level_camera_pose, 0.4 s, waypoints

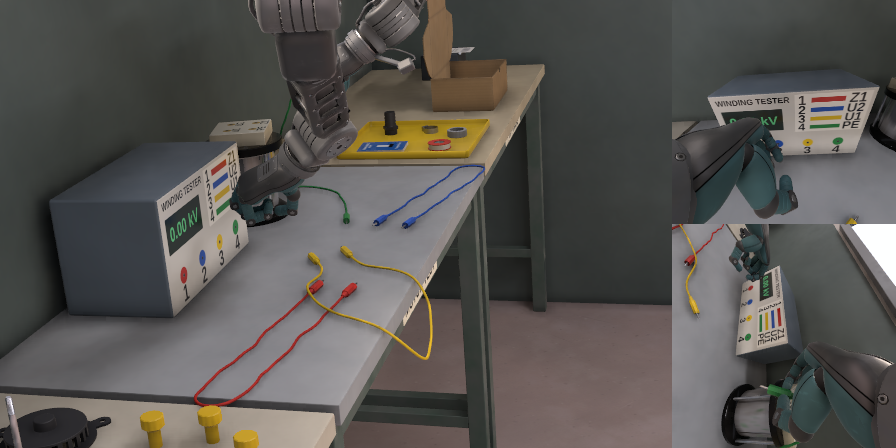R -84 435 1981, -40 81 43, -82 -10 -57, 2, tips 18 34 106, 18 56 108, 6 45 63, -10 44 56. L -156 532 1683, -1 88 48, 100 1 1, 11, tips 17 -28 106, 17 -66 108, 6 -43 75, -10 -40 66. Base. Camera 1422, -3 31 95, 100 9 0
R479609745460581543418490443002t500500500i500500500m500500500r500500500 L461633671499588548600501501011t500500500i500500500m500500500r500500500 B500500500

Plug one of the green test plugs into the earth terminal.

R460602753446561558424495435000t500505498i501495497 Lt500501499r501500500
